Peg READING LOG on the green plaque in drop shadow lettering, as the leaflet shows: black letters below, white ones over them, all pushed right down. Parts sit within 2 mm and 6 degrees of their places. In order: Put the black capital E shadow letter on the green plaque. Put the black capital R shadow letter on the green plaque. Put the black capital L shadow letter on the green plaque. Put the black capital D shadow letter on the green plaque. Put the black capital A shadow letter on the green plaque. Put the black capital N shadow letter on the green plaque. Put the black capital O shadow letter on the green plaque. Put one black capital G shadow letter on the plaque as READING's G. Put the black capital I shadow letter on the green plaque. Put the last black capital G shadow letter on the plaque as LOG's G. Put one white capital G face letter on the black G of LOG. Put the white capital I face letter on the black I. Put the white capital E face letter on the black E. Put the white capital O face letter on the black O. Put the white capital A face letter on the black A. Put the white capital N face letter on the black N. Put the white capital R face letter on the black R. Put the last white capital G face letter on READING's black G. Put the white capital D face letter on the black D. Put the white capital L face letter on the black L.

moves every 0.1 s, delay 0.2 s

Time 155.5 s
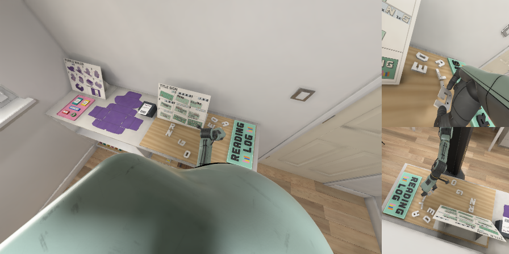C558 R552718358499600500588501548030t522522631i522589631m508554576r487551568e509664254 E541558

R548499505500518499500
R547500505500518499500
R547500505499519499500
R547499505499519499500t499511496i501491498
R547499506500518499500
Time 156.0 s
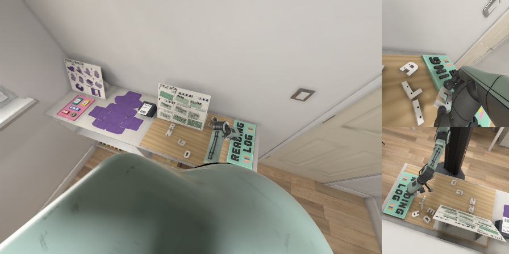C558 R575718360499600500599501517030t522522631i522589631m508554576r487551568e517661270 E541558

R547500506500518499500
R535499504499514499500
R515499501
R503499500
hold
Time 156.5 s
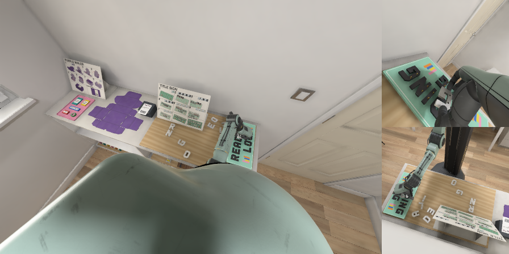C558 R595718361500600500600500490030t521523630i522590632m508554576r487551568e526654283 E541558

hold
hold
hold
R500501501
hold
